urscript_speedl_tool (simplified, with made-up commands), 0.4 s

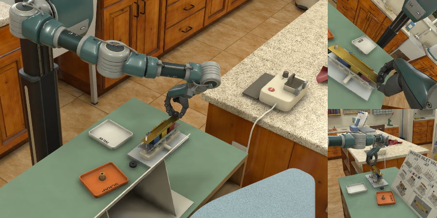R 102 1084 1444, 0 100 0, -84 0 54, 19, tips 15 30 124, 24 64 125, 6 64 125, -10 41 64, -21 39 58. Base. Camera 2045, 3 59 80, 100 -5 0

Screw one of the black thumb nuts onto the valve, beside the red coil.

speedl(in_tool([0.004, 0.004, 0.000, -0.01, 0.00, 2.22]), a=5)
rq_move(245)
set_thumb([0.002, 0.004, -0.002])
set_index([0.000, 0.000, 0.000])
set_middle([-0.002, -0.002, -0.002])
set_ring([0.000, 0.000, -0.008])
set_little([0.001, 0.000, -0.004])
set_base([0.000, 0.000, 0.000])
